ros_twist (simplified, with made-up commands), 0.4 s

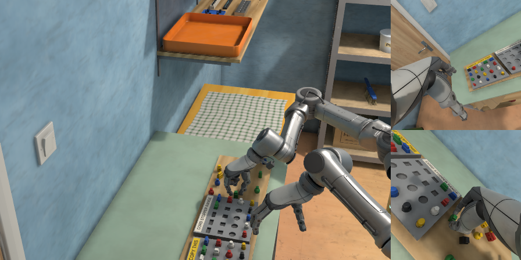R 630 -217 34, -1 0 -100, 100 6 -1, 8, tips 16 33 134, 17 68 136, 7 47 80, -11 44 71. L 550 246 278, 0 0 -100, -100 0 0, 104, tips 9 10 133, 25 -112 135, 6 -113 135, -11 -113 131. Base. Camera 751 1284 1164, 2 -86 -50, -100 -2 1

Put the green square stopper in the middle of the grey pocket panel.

right_twist: {linear: {x: 0.001, y: 0.000, z: 0.003}, angular: {x: 0.00, y: 0.00, z: 0.00}}
right_gripper: {position: 0.000}
right_thumb: {thumb_x: 0.000, thumb_y: 0.005, thumb_z: -0.002}
right_index: {index_x: 0.000, index_y: -0.014, index_z: 0.000}
right_middle: {middle_x: 0.000, middle_y: 0.000, middle_z: 0.000}
right_ring: {ring_x: 0.000, ring_y: 0.000, ring_z: 0.000}
left_twist: {linear: {x: 0.000, y: 0.000, z: 0.000}, angular: {x: 0.00, y: 0.00, z: 0.00}}
left_gripper: {position: 0.104}
left_thumb: {thumb_x: 0.000, thumb_y: 0.000, thumb_z: 0.000}
left_index: {index_x: 0.000, index_y: 0.000, index_z: 0.000}
left_middle: {middle_x: 0.000, middle_y: 0.000, middle_z: 0.000}
left_ring: {ring_x: 0.000, ring_y: 0.000, ring_z: 0.000}
cmd_vel: {linear: {x: 0.000, y: 0.000}, angular: {z: 0.000}}
